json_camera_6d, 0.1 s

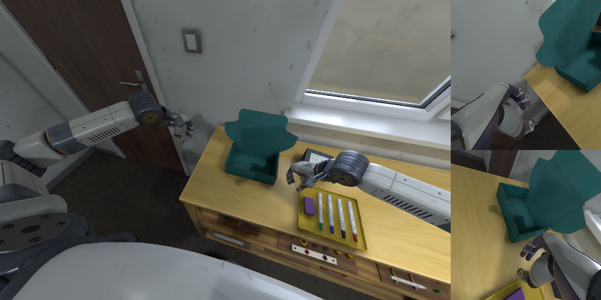R 274 137 590, 4 75 66, -38 -60 71, 23, tips 15 28 124, 24 66 126, 6 66 125, -10 40 66, -21 39 60. L -167 -55 630, 0 66 75, -45 67 -59, 26, tips 15 -26 124, 23 -67 125, 6 -68 125, -10 -40 66, -22 -39 59. Base. Camera 629, 0 -66 -75
{"right": {"position": [0.274, 0.137, 0.590], "rotation": [-0.926, 0.272, -0.261, -0.376, -0.599, 0.708], "gripper": 0.023, "thumb": [0.015, 0.028, 0.124], "index": [0.024, 0.066, 0.126], "middle": [0.006, 0.066, 0.125], "ring": [-0.010, 0.040, 0.066], "little": [-0.021, 0.039, 0.060]}, "left": {"position": [-0.167, -0.055, 0.630], "rotation": [0.894, 0.335, -0.296, -0.447, 0.672, -0.590], "gripper": 0.026, "thumb": [0.015, -0.026, 0.124], "index": [0.023, -0.067, 0.125], "middle": [0.006, -0.068, 0.125], "ring": [-0.010, -0.040, 0.066], "little": [-0.022, -0.039, 0.059]}, "base": [0.000, 0.000, 0.000]}

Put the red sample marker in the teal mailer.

{"right": {"position": [0.318, 0.156, 0.582], "rotation": [-0.851, 0.383, -0.360, -0.524, -0.571, 0.632], "gripper": 0.023, "thumb": [0.015, 0.028, 0.124], "index": [0.024, 0.066, 0.126], "middle": [0.006, 0.066, 0.125], "ring": [-0.010, 0.040, 0.066], "little": [-0.021, 0.039, 0.059]}, "left": {"position": [-0.167, -0.055, 0.630], "rotation": [0.894, 0.336, -0.295, -0.447, 0.672, -0.590], "gripper": 0.026, "thumb": [0.015, -0.027, 0.124], "index": [0.023, -0.067, 0.125], "middle": [0.006, -0.068, 0.125], "ring": [-0.010, -0.040, 0.067], "little": [-0.021, -0.039, 0.060]}, "base": [0.000, 0.000, 0.000]}
